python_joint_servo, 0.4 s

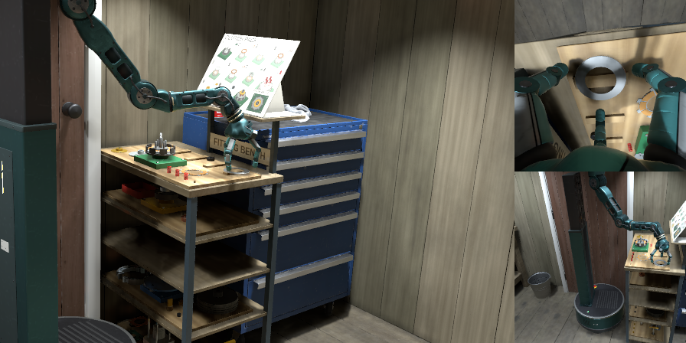R joints 29 31 66 -11 -58 -163, 539 -279 888, 0 0 -100, -72 69 0, 106, tips 0 -62 152, 53 31 153, -53 31 153. Torso joints 762. Base. Camera -1072 -1739 1395, 74 63 -24, 66 -75 6
arm.servo_j([0.514, 0.535, 1.159, -0.186, -1.020, -2.853])
arm.gripper.move(0.106)
arm.move_thumb(0.000, -0.062, 0.152)
arm.move_index(0.053, 0.031, 0.153)
arm.move_middle(-0.053, 0.031, 0.153)
torso.move(0.762)
base.move(0.000, 0.000, 0.000)

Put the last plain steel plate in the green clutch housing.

arm.servo_j([0.513, 0.534, 1.118, -0.194, -0.975, -2.841])
arm.gripper.move(0.097)
arm.move_thumb(0.000, -0.056, 0.152)
arm.move_index(0.049, 0.029, 0.153)
arm.move_middle(-0.049, 0.029, 0.153)
